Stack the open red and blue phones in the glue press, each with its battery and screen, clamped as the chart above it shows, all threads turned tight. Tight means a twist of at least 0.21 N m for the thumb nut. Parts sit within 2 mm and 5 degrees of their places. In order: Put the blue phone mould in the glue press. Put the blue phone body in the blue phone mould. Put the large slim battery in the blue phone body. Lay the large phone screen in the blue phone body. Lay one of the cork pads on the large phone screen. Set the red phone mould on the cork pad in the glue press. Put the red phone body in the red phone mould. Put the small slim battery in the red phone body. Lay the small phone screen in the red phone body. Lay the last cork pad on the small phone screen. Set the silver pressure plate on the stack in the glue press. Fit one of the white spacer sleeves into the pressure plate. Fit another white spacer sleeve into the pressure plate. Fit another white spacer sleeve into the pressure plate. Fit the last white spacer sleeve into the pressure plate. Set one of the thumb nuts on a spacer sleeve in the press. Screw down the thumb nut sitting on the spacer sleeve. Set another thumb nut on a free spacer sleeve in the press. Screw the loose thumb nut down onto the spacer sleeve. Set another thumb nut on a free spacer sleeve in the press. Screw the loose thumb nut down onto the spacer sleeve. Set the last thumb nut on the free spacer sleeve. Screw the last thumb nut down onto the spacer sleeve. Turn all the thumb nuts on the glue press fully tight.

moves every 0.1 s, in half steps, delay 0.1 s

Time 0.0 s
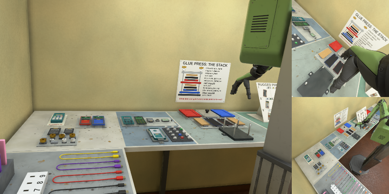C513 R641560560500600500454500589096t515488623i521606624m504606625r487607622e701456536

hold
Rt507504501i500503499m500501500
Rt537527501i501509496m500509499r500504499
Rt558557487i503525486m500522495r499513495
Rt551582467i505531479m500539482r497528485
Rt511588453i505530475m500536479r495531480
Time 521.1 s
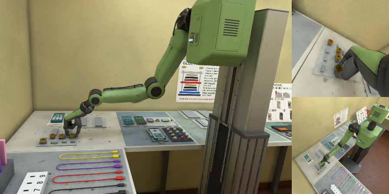C513 R418614504498600500400498509012t515527624i516564625m506543573r490540564e514551515

Rm500500497r500500497
Rm500500497r500500497
Rm500500497
Rt501508499m500500497r500500497
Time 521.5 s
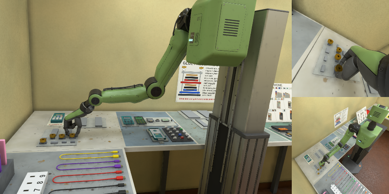C513 R418614504498600500400498509012t515527624i516564625m506543569r490540561e514551515

hold
R500494500m500500497r500501498
R500472500
R502450499500502500500
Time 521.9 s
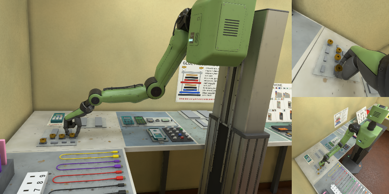C513 R418611504498600500400498509012t515527625i515564625m506543566r490541558e515551516

R517442499500504500500m500501498r500501499
R537448499
R564464502
R587476503
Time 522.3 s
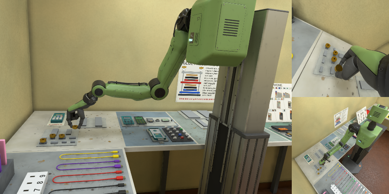C513 R425601504497600500401497511012t515527625i515564625m506544564r490542557e522553520

R601480501500498500500
R605480499500496500500
R607480500500494500500
R607482500500494500500
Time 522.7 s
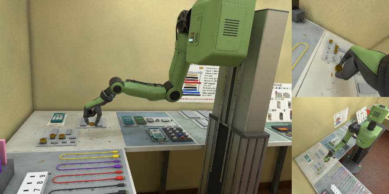C513 R447596505497600500400497508012t515527625i515564625m506544564r490542557e543555527

R607482498499494498500
R605482499499492498500
R596482499500490500500
R583484500500490500500
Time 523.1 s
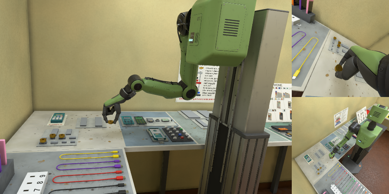C513 R469592505497600500400497502012t515527625i515564625m506544564r490542557e562552535

R567488498499492498500
R552492499499494498500
R528496499
R510500498
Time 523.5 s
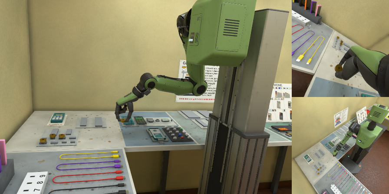C513 R480590505497600500400497498012t515527625i515564625m506544564r490542557e572548539

hold
Rt502508498
hold
hold
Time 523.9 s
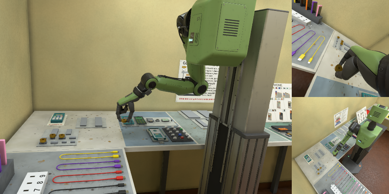C513 R480590505497600499400497498012t516528625i515564625m506544564r490542557e572548539

B498500499
B493500496
B486500492
B477500487
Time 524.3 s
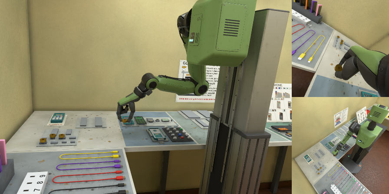C513 R483591507498600500400498499012t516528624i515564625m506544564r490542557e576548540

B469500483
B462501480
R503498501 B456501476
B450501473
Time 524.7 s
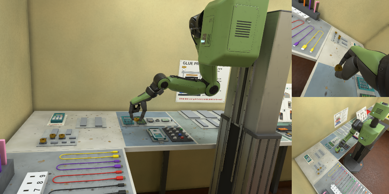C513 R501590516498600500400498505012t516528624i515564625m506544564r490542557e595548543

B444501470
R503498501 B439502466
B435502464
B432502463
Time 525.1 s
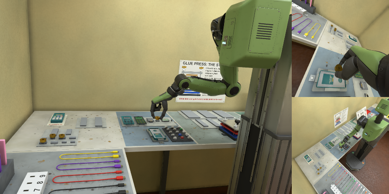C513 R531590528498600500401498515012t516528624i515564625m506544564r490542557e627548546

B430503461
B428503459
B427503460
B426503461
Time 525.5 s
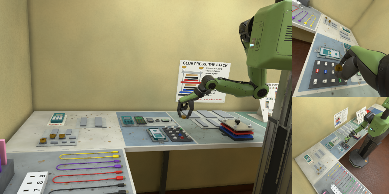C513 R568590539497600500404497526012t516528624i515564625m506544564r490542557e666548545

B428503460
B430503462
B432502464
B435502466
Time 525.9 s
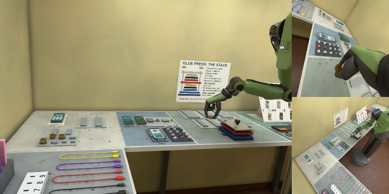C513 R606590544497600501407497538012t516528624i515564625m506544564r490542557e704548539

Rt500507498 B440502467
B445502468
B450502473
B456501477
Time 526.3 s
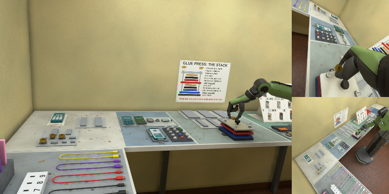C513 R637590546497600501411497546012t516527624i515564625m506544564r490542557e734548532

B463501481
B470501484
R496500500 B478501487
B486501493
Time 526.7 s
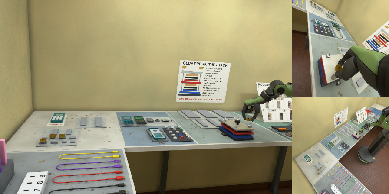C513 R654590546497600501414497550012t516527624i515564625m506544564r490542557e750548526

B494501496
hold
hold
hold
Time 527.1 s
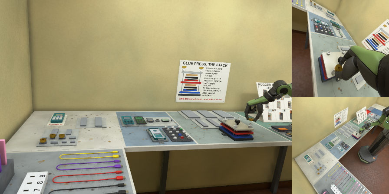C513 R655590545498600501414497551012t516527624i515564625m506544564r490542557e751548526

hold
hold
hold
hold
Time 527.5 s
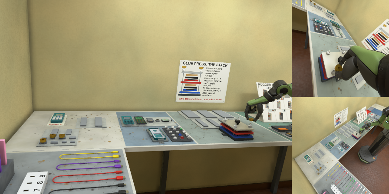C513 R655590546498600501414497551012t516527624i515564625m506544564r490542557e751548526

R503500501 B500500500
R504500500
R504508500
R503514501
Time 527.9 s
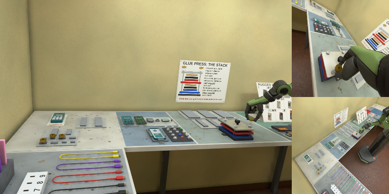C513 R656591546497600501414497551012t516527624i515564625m506544564r490542557e752547526

R502512499
hold
hold
R500500500
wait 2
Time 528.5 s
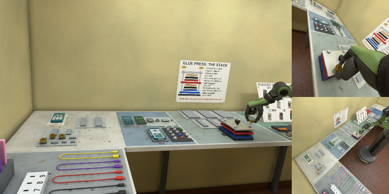C513 R656592546498600501414498551012t516527624i515564625m506544564r490542557e752547525

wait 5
R497500499
hold
R499500498
hold
hold
R500500500
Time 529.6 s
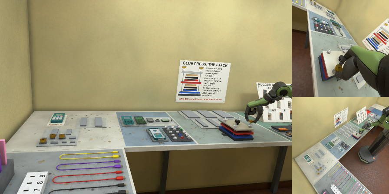C513 R656593546498600501414498551012t516527624i515564625m506544564r490542557e752547525

R498500501
hold
hold
R500504500
R500508500
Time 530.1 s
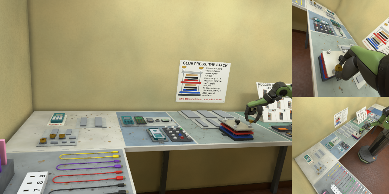C513 R656593546498600501414498551012t516527624i515564625m506544564r490542557e752548525

R500510500500498500500
R500510500
hold
hold
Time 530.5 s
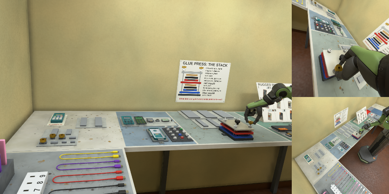C513 R656595546498600501414498550012t516527624i515564625m506544564r490542557e752548525

hold
R500506500
R500512500
hold
Rt500506499i501495499
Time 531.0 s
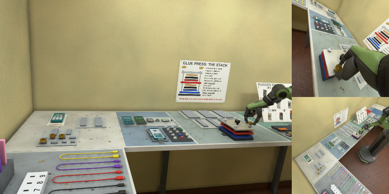C513 R656596546498600501414498550012t516528624i515564625m506544564r490542557e752548524

R499500498t500502500i500498500
Rt500499500i500501500
Rt501498500i500502500
Rt501496500i500503500
hold
Rt500499500i500503500m500500502r500499502
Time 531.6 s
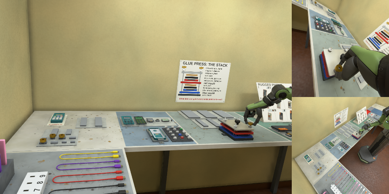C513 R656596546498600501414498550017t516524624i515567626m506544564r490542557e752548524

Rt499500500m500499506r500499505
Rm500500506r500499506
Rm500500504r500499506
Rm500500502
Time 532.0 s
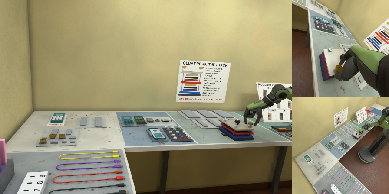C513 R656596546498600501414498550018t515524624i515570626m506544569r490541562e752548524

Rm500500502
Rm500500502r500500501
R504500500m500500502r500500501
R528500503m500500502
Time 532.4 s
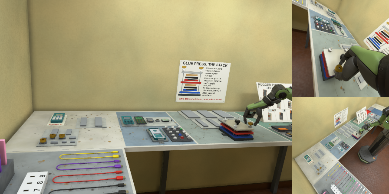C513 R656596546498600501414498550018t515524624i515570626m506543572r490540566e752548524

R542500510m500500502
R502498525504500500500m500500502
R451498533506502499500i500495499
R432498500500500500500
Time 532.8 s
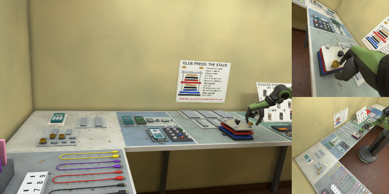C513 R656596550497600503414496551018t515524624i515570626m506543574r490540566e752547529

R453500458494496501500i500499500
R506498440492496501500
R550498451495498502500t515511500
R565502497500500500500t507508499
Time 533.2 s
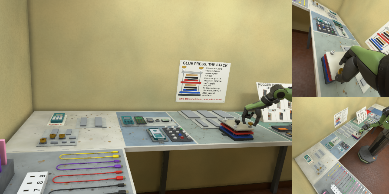C513 R656596541498600499413498549019t514522624i515570626m506543574r490540566e752549519

R546502543504504500500t501502500
R497504563507506497500
R454502553506506499500t498499500i499487498
R435496503501500502500t499499500
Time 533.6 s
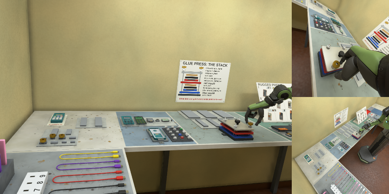C513 R656597551497600503414496551018t516524624i515570625m506543574r490540566e752547528

R454498455495496498500i499499500
R505498438491496500500
R549498452t513510500i500501500
R565502499500500500500
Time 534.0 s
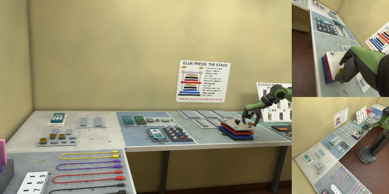C513 R656597541498600499413499549019t515522624i515569625m506543574r490540566e752549519

R546500545504502500500t501502500
R499504562508506499500i499492499
R453502552506506499500i499486499
R434498503500502500500t499500500i500495500
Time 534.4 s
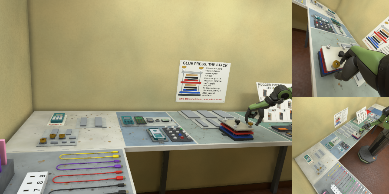C513 R656597551497600503414496551018t516524624i515570625m506543574r490540566e752547528

R452498456495496498500i499499500
R504496439492494501500i500501500
R549496452t513511500
R565502499500500500500
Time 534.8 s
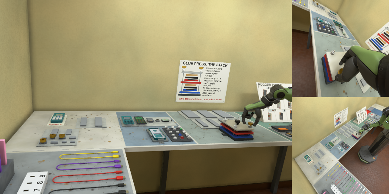C513 R656596541497600499412498548019t514523624i515569625m506543574r490540566e752549519

R546502545504504500500t501501500
R499506562505506498500
R453504552505506498500i499486498
R434496503502502499500i500495499
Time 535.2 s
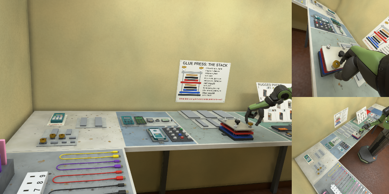C513 R656597551497600503414496551018t516524624i515570625m506543574r490540566e752547528

R452496456496496500500i500499500
R505496438492496501500i500501501
R550496451495498502500t513511500
R565502499500500500500t505507499
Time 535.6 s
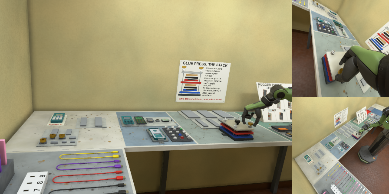C513 R656597541498600499413499549019t515523624i515570626m506543574r490540566e752549519

R546502545504504500500t501502500
R497506563507506497500t498500500
R453504552506506499500i499486498
R434498503501500502500t499499500i500494499
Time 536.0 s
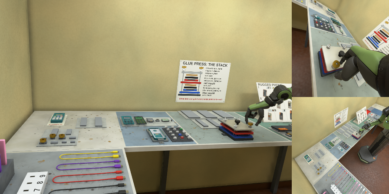C513 R656597551497600503414496551018t515524624i515570626m506543574r490540566e752547528

R452496456496496500500i500499499
R505496438491496500500i500501500
R550496451494498501500t514511500
R565502499500500500500
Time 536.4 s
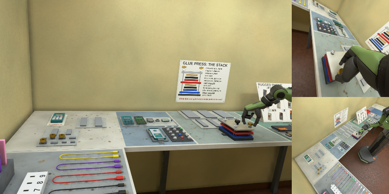C513 R656597541498600499413499549019t515522624i515569625m506543574r490540566e752549519

R546502545504502500500t501502500
R497506563508506499500
R456504554506506499500i499486499
R462498508502502499500t499499500
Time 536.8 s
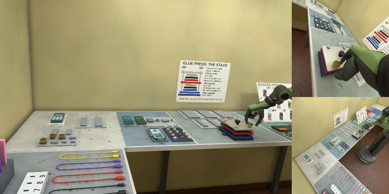C513 R656597551497600503414496550018t516524624i515570625m506543574r490540566e752547528

R493498466497498499500i500499500
R509496465496498500500i500501500
hold
Ri500501500
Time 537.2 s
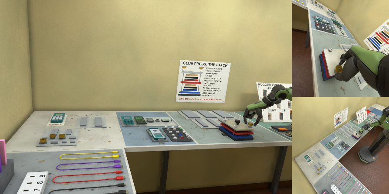C513 R656597546498600501413497550019t515523624i515569625m506543574r490540566e752548524

hold
hold
R501500497
hold
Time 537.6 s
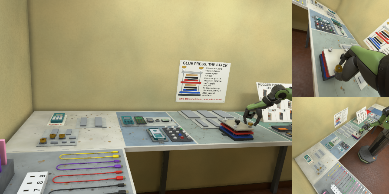C513 R656597546498600501413498550019t515523624i515570625m506543574r490540566e752548524

hold
R527502506
R544502511
R505500526504502500500
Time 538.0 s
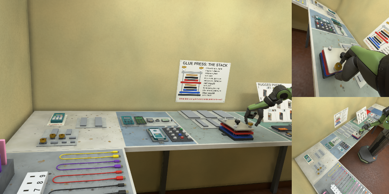C513 R660597547498600501413498550020t515523624i515572626m506543574r490540566e757544527

R448498532
R431498498500500500500
R452500456493496499500
R506498440492496501500t506505500
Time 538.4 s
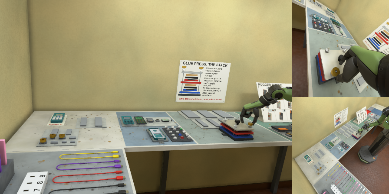C513 R652598547499600501413499550029t504514624i515570625m506543574r490540566e747551523

R550496451495496502500t513512500
R566500497500500500500
R544500544504504500500t501502500
R497504563508506499500t499499500i499491499
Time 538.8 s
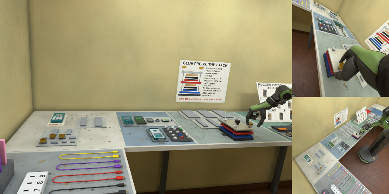C513 R660597544497600501413497549023t517525624i516581626m506543574r490540566e757545525

R454504553i499486498
R436498504500502500500t499499500i500494499
R452496456496496500500i500499500
R504496439492494501500i500501500
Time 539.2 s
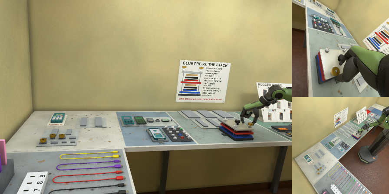C513 R652598547498600501413498549027t505514624i515568625m506543574r490540566e747550523

R549498452t512511500
R565502499500500500500t505507500
R546500545504504500500t501502500
R499504562505506498500t499500500
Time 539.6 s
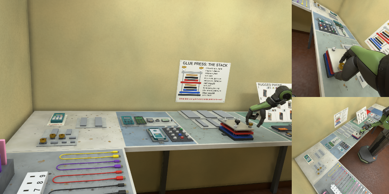C513 R660597544497600501413497548023t517525624i516581626m506543574r490540566e757545525

R453502552506506499500i499486499
R434498503502500499500t499499500i500495500
R452498456495496498500i500499500
R505498438492496501500i500501500
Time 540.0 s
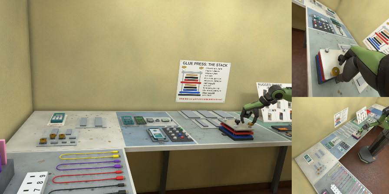C513 R652598547499600501413498549027t504515624i515569625m506543574r490540566e747551522

R550498451493498503500t514511500
R565502499500500500500t506507500
R546500545504504500500t501502500
R497504563507506497500i499492499
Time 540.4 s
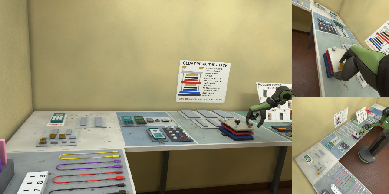C513 R660597544497600501413497549023t517525624i516581626m506543574r490540566e757545525

R453502552506506499500t498499500i499486499
R434498503500502500500i500494499
R454498455495496498500i500499500
R505496438494494501500t506503500i500501500
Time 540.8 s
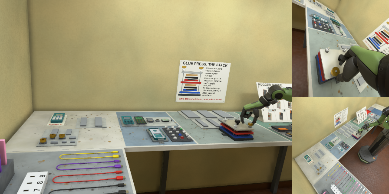C513 R652598546499600501413498550026t504515624i515568625m506543574r490540566e747551522

R544496452495496502500t514510500
R538502496498500501500t506506499
R505502535503504501500t501502500
R491502535504504498500
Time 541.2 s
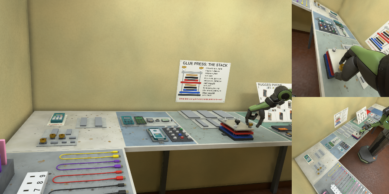C513 R656597544497600500413497549018t517525624i516572626m506543574r490540566e752548522

Rt498499501
Rt499499500
R502498499
hold
